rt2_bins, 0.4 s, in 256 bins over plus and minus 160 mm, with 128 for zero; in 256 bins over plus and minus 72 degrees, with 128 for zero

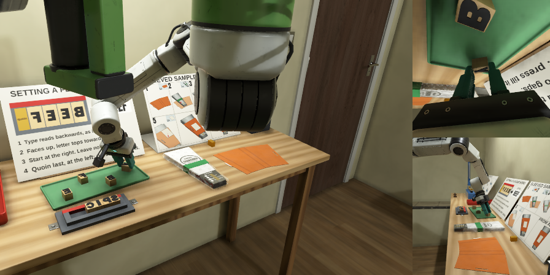R 830 -212 35, 19 -46 -86, 92 39 0, 30. Base. Camera 109 411 539, 50 -77 -39, -82 -56 6

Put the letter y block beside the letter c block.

0 128 128 136 128 128 128 201 128 128 128
